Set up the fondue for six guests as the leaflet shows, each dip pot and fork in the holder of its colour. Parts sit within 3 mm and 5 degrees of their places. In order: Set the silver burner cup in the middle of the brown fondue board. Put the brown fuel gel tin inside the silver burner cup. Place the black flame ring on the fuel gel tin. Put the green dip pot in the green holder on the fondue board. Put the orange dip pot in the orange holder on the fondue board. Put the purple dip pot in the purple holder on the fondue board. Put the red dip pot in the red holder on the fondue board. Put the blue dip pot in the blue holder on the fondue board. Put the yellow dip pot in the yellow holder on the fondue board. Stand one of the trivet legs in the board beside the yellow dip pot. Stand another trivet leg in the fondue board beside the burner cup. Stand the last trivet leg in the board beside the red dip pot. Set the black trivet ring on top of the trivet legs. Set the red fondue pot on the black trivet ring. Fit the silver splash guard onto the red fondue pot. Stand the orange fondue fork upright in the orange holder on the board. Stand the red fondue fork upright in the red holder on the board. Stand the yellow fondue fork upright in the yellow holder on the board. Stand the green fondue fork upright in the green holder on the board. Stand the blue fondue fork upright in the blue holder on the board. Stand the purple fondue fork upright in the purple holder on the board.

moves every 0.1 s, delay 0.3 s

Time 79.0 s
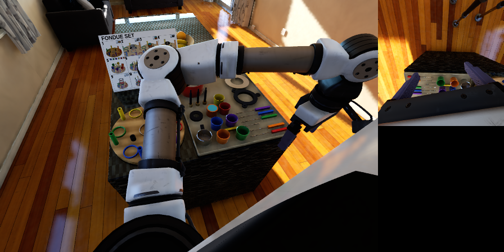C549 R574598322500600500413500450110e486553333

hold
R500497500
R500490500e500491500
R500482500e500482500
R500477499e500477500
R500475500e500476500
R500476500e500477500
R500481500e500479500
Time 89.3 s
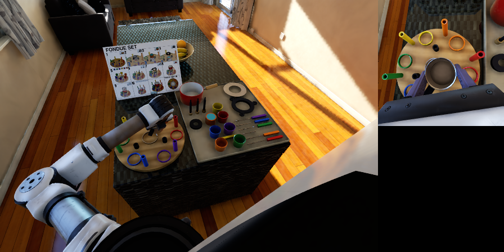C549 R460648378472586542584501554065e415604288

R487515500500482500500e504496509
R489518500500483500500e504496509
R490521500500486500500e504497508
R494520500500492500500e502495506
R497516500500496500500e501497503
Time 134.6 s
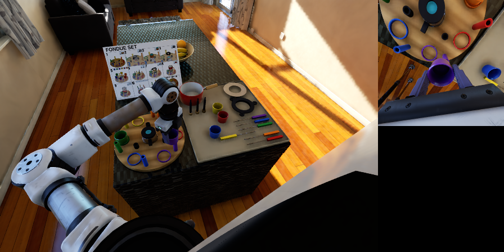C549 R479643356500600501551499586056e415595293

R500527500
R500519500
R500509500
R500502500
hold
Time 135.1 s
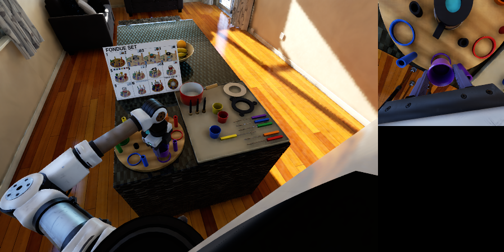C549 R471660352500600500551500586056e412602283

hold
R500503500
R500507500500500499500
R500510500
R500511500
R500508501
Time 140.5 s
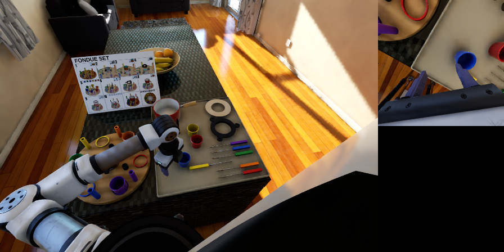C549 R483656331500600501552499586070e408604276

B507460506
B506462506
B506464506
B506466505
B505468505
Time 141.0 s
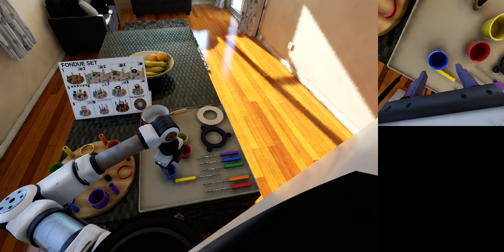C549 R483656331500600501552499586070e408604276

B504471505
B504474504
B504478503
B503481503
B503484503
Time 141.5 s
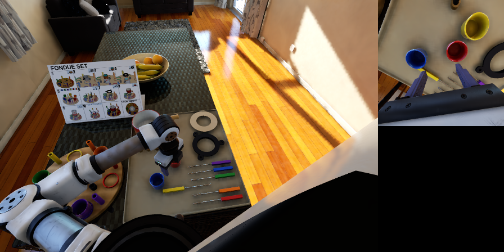C549 R483656331500600501552499586070e409604277

B502488502
B501492501
B501495500
hold
hold
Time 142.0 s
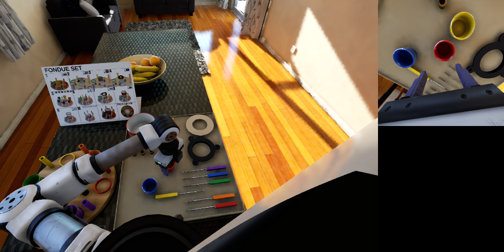C549 R483656331500600501552499586070e409604277

hold
hold
hold
R498502503500501500500
R495505506500503500500
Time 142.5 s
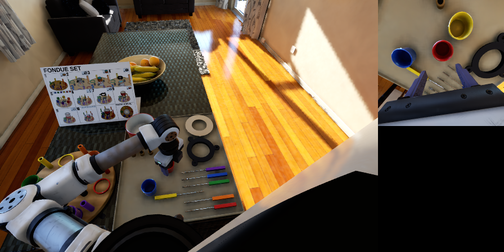C549 R483656331500600501552499586070e410604277

R492508510500504500500
R491509512500505500500
R491509512499505500500
R491509512499505500500
R493507509500503500500
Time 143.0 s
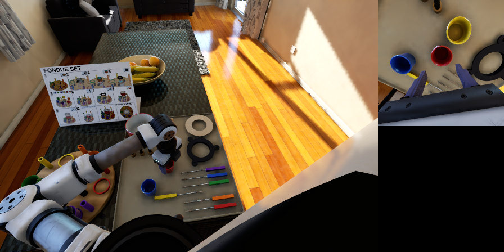C549 R480659334500600501555499583070e410604277

R496504506501502500500
R498502503
hold
hold
hold
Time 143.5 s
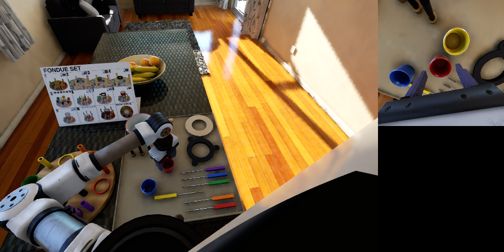C549 R477662339501600500561500579070e410604278

R500502500
R500504500
R500506499
R500509499
R500514500
R500517501
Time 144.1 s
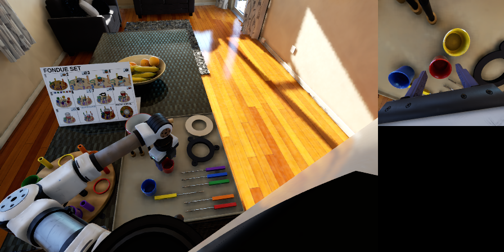C549 R477663339501600500561499579070e410604277

R500513500
R500506500
R500502500
hold
hold
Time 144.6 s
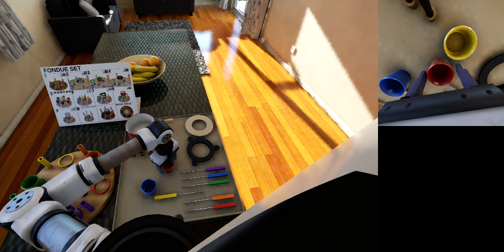C549 R477670339501600500561500579070e411607277

R500500500500500500475
hold
hold
hold
hold
hold
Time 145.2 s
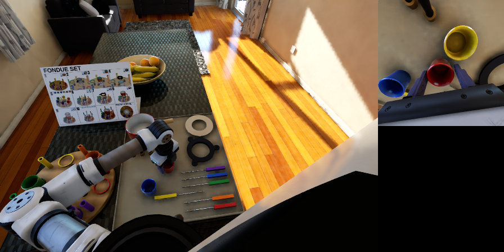C549 R477670339500600500561500579058e411607277

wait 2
R500492500
R499483500
R492474497
R482470494
R470474490
R460481487e487489464
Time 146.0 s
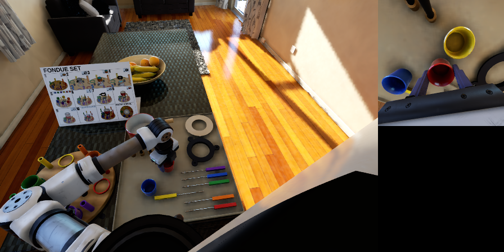C549 R477667339501600500561499579056e410606277

R455489485
R454494484
R454499484
R454503484
R453505484
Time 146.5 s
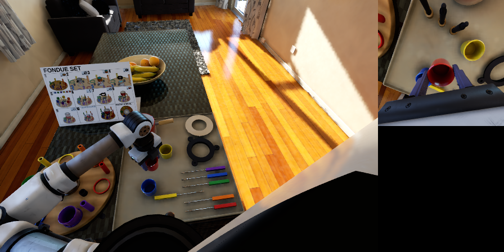C549 R459655333501600500561499579056e404599262

R453507485
R454508485e502499468
R455509485e503500471
R460509486e503499476
R466508488e503500483
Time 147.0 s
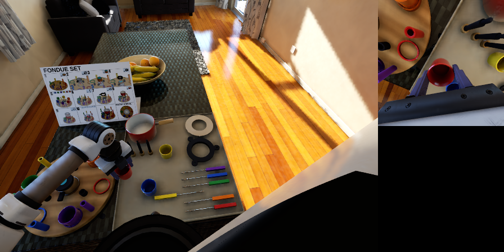C549 R434657325501600500561499579056e402595240

R476506492
R484505495
hold
R498500499
hold
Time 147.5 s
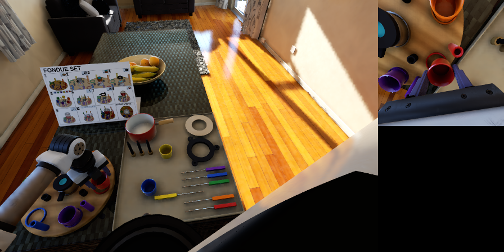C549 R414661318501600500561499579056e403595228

hold
R500502500
R500504500
R500505499
R500506499
R500508500
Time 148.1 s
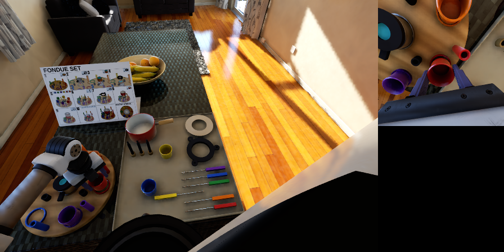C549 R412662317501600500561499579056e404595228

R500509501
R500507501
R500503500
R500501499
hold
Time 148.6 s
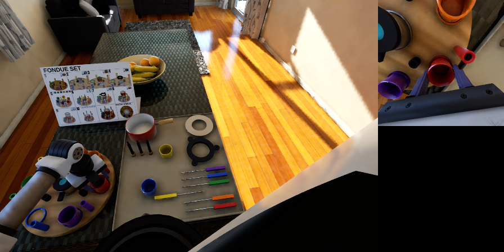C549 R412666317501600500561499579056e404597228

hold
R500501500500500500510
hold
hold
hold
hold
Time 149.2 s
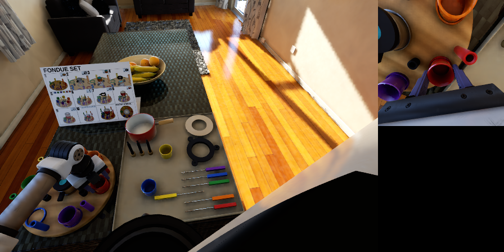C549 R412667317501600501561499579056e404598227

hold
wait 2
R500491500
R502482500
R509475500
R519473500500500500504
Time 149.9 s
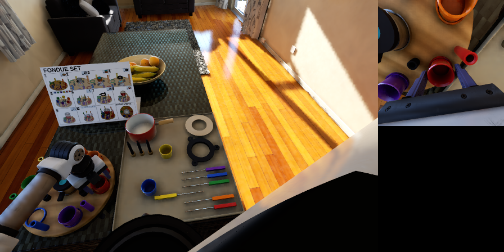C549 R412667317501600500561499579066e404598227

R533481499
R545492498
R550501497e500509511
R550506497499500500500
R550509498
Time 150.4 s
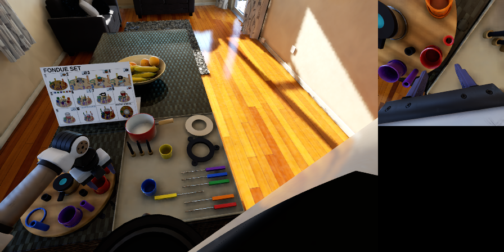C549 R423655317500600501561499579067e403593228

R549510498
R543511498
R535510498
R526507499
R518505499
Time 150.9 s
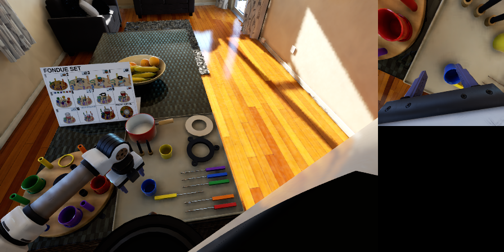C549 R450659316500600500561500579070e403598237

R508503500
R503501500
hold
hold
R500504500
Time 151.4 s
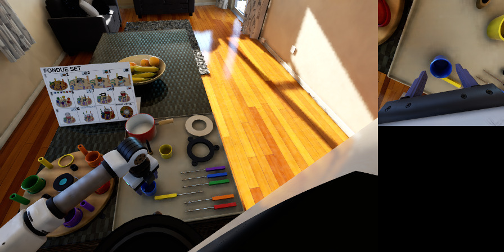C549 R460662315500600500561500579070e403602245

R500509500
R500515500e503510498
R500519500
R500515500
R500507500
hold
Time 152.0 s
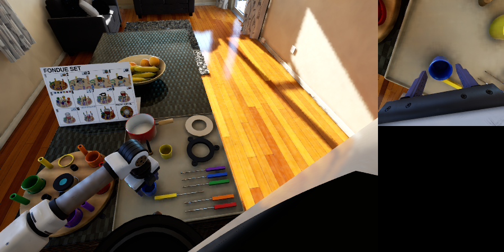C549 R460666315500600500561500579070e404604244

hold
R500500500500501500475
hold
R500500500500500500500
hold
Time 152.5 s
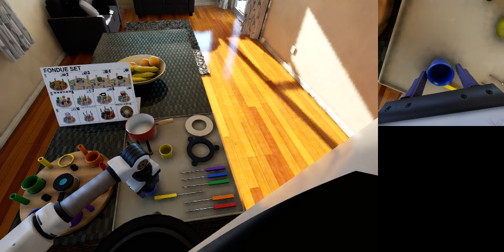C549 R460670315500600500561500579070e404606244

hold
hold
hold
hold
R500491500
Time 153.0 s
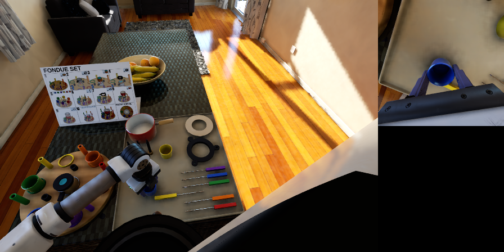C549 R460670315500600500561500579056e404606244

R499482500
R493473498
R484468496
R471469492
R460474489e499480464
R455478488e502483462
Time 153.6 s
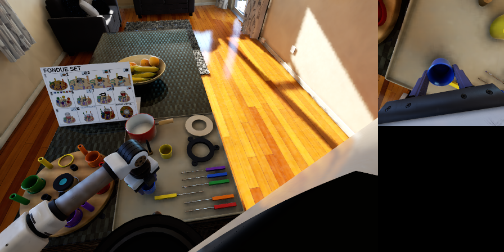C549 R459663315500600500561500579056e403602243

R454481487e505485466
R452484487e506487467
R451486487
R451488487500500501500
R451489487
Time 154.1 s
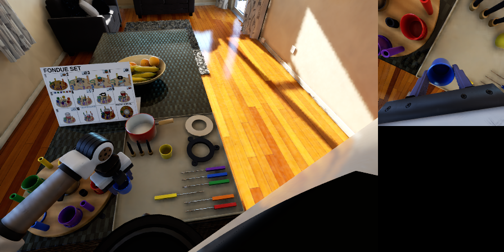C549 R441650310501600500561500579056e403592226

R451490487
R450492487
R450494487
R450496487e503497493
R450498487e502500496
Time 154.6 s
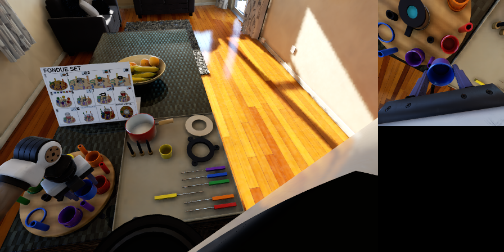C549 R414643303500600500561500579056e407586212

R450501487
R450505487
R452511487
R456519489
R462528491
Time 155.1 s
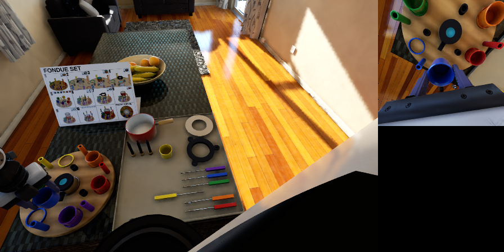C549 R384641295501600500561500579056e408585208

R475533494
R489534497
R498528500
R500519501
R500509501
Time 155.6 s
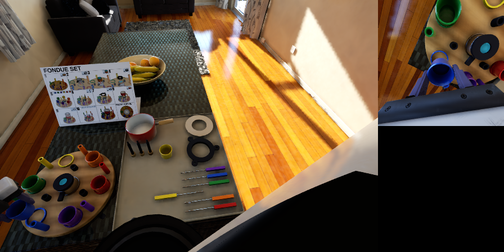C549 R363653289501600500561500579056e408589211

hold
hold
hold
R501501499
R501504499500500499500
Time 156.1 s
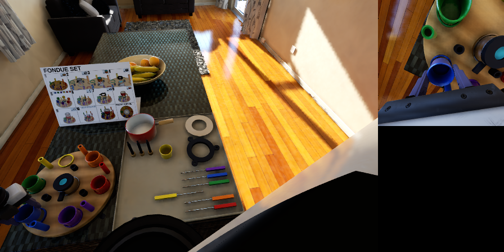C549 R362662289500600500561500579056e408593212

R501506499
R501507500
R500508500
R500508500
R500506500
R500504500
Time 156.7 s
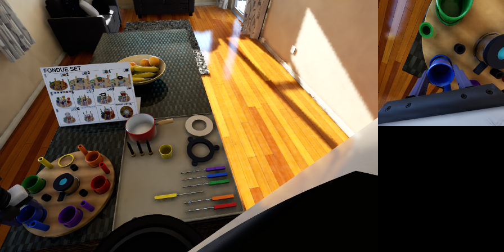C549 R363664289501600499561500579056e408594212

hold
hold
R500501500500500500510
hold
hold
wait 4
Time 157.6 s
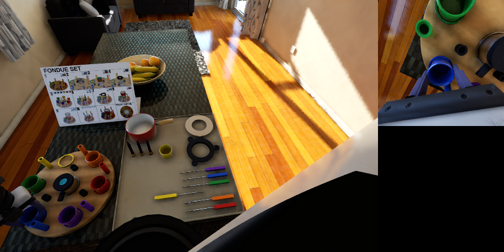C549 R363667289501600500561500579056e408595213

hold
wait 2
R500491500
R500481500
R502470502e499488497
R508465505e498487499
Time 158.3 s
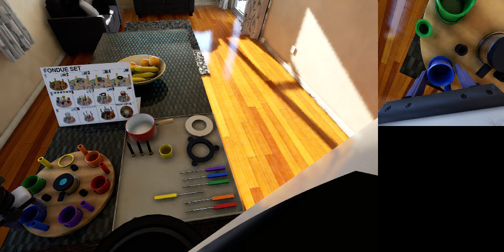C549 R363667289501600500561500579066e408595212

R521468513
R534475521
R541482525
R543487526500500500504
R544490527
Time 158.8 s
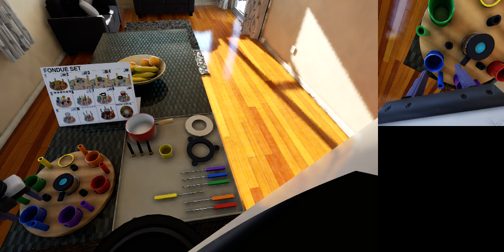C549 R369651293500600500561500579066e408589211

R544492527
R544494527e494502518
R544495528e493503524
R544496528e493502526
R544496527e494503529
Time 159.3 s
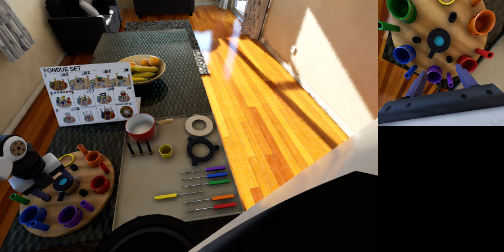C549 R393645307500600500561500579070e405586217

R545498527e494502531
R545499528e494500534
R544500528e496502538
R544500528
R545502527
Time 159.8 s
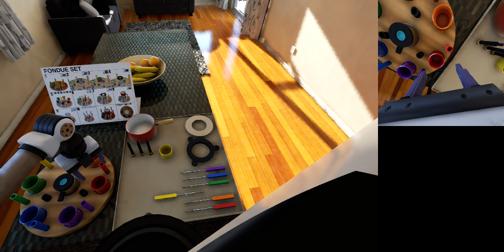C549 R417643322500600500561500579070e402587232

R545504527
R544506527
R544507527
R544509527e511509546
R543512527e514512545
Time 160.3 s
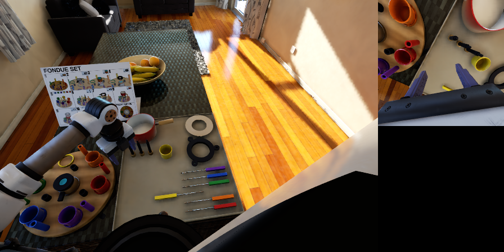C549 R441644337500600499561500579070e401588254

R542517526
R539520524
R531524519
R522526514
R512523508
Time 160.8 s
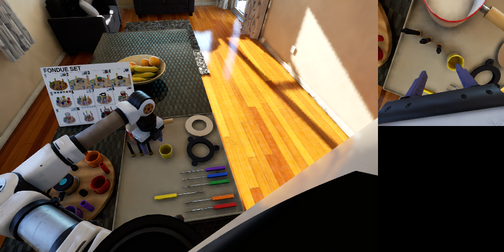C549 R465651351500600499561501579070e407592279

R505516503
R501508501
hold
hold
R500500500
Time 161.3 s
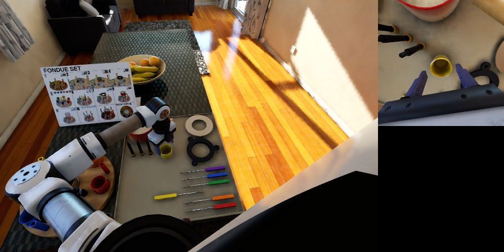C549 R473662357500600499561501579070e414598289

hold
R500502500
R500504499
R500506499
R500509500
R500514500
R500517500
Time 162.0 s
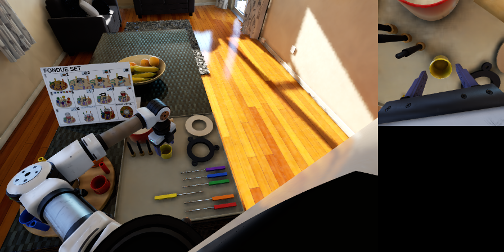C549 R473663357500600500561500579070e414599289

R500512500
R500506500
R500502500
R500501500
R500500500500499500475
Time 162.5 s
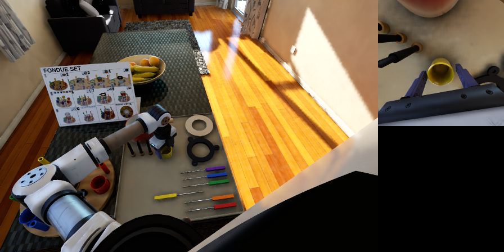C549 R473670357500600500561500579070e414602289

hold
R500500500500500500500
hold
hold
hold
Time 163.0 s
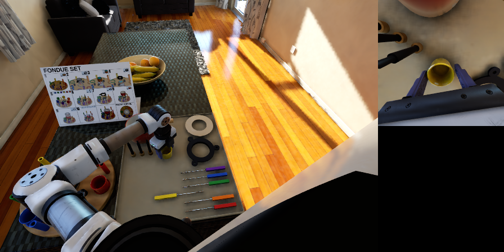C549 R473670357500600500561500579058e414602289

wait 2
R500491500
R500480500
R500468500
R499459500
R498453500e496480501
R494450500e495479499
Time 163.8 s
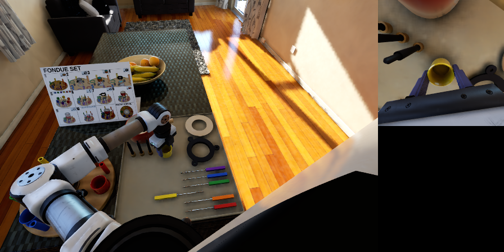C549 R473666356500600500561500579057e414600289

R480456498
R464466496
R453477495
R449485495
R447492495
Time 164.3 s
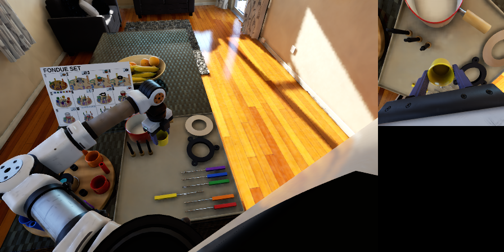C549 R469642356500600500561500579057e411589287

R447495495
R446497495
R446499495e494501477
R446502495
R447503495
